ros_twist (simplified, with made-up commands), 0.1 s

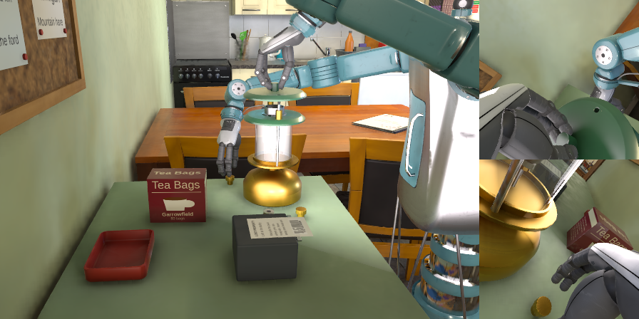R 598 -78 50, -1 0 -100, 9 100 0, 52, tips 15 13 124, 24 80 125, 7 80 125. L 468 -25 300, 0 0 -100, -100 -7 0, 11, tips 16 -33 124, 24 -59 125, 7 -59 125. Base. Camera 312 959 441, 23 -92 -32, -97 -24 0

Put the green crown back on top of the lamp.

right_twist: {linear: {x: 0.000, y: 0.000, z: 0.000}, angular: {x: 0.00, y: 0.00, z: 0.00}}
right_gripper: {position: 0.052}
right_thumb: {thumb_x: 0.000, thumb_y: 0.000, thumb_z: 0.000}
right_index: {index_x: 0.000, index_y: 0.000, index_z: 0.000}
right_middle: {middle_x: 0.000, middle_y: 0.000, middle_z: 0.000}
left_twist: {linear: {x: 0.000, y: 0.001, z: -0.023}, angular: {x: 0.00, y: 0.00, z: 0.00}}
left_gripper: {position: 0.000}
left_thumb: {thumb_x: 0.000, thumb_y: 0.000, thumb_z: 0.000}
left_index: {index_x: 0.000, index_y: 0.000, index_z: 0.000}
left_middle: {middle_x: 0.000, middle_y: 0.000, middle_z: 0.000}
cmd_vel: {linear: {x: 0.000, y: 0.000}, angular: {z: 0.00}}
